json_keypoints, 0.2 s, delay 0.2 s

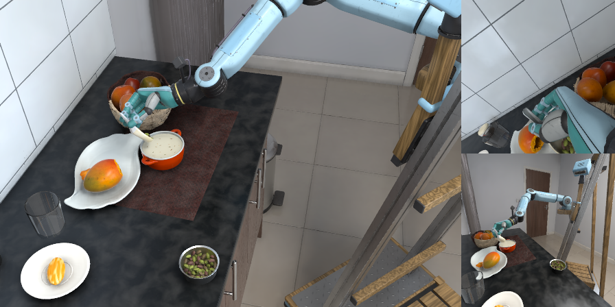R 596 686 163, -27 88 -39, 96 27 -5, 9, tips 15 31 125, 21 56 126, 5 55 126, -13 55 121, -27 51 109. Camera -404 992 953, 63 -39 -67, -53 -85 -1
{"arm": {"points": [627.8, 580.0, 210.0, 581.6, 681.8, 164.1, 609.7, 689.7, 162.6], "thumb": [15.0, 31.4, 125.0], "index": [21.0, 56.1, 126.2], "middle": [4.5, 55.4, 125.5], "ring": [-12.8, 55.4, 121.1], "little": [-26.9, 50.7, 109.0]}}

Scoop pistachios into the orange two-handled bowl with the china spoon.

{"arm": {"points": [633.8, 544.3, 183.4, 605.3, 660.7, 171.3, 624.9, 663.5, 168.5], "thumb": [15.4, 45.2, 121.1], "index": [20.1, 47.9, 123.0], "middle": [4.6, 54.0, 125.0], "ring": [-11.8, 53.4, 120.1], "little": [-27.9, 50.7, 109.0]}}
